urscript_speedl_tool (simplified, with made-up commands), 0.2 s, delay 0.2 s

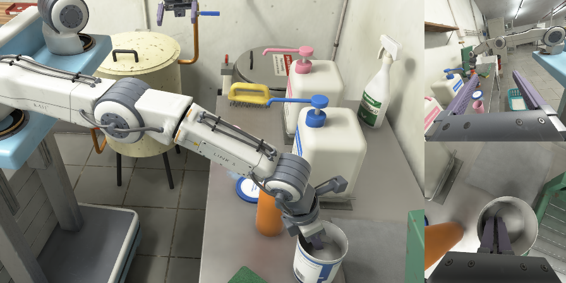R 219 678 461, 39 92 8, 26 -3 -96, 5. L -97 416 996, 1 7 -100, -100 7 -1, 80. Camera 744, 0 65 76, 100 0 0

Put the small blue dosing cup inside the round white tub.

right: speedl(in_tool([-0.002, 0.000, 0.002, 0.02, -0.01, 0.01]), a=5)
right: rq_move(206)
left: speedl(in_tool([0.000, 0.000, 0.000, 0.00, 0.00, 0.00]), a=5)
left: rq_move(0)
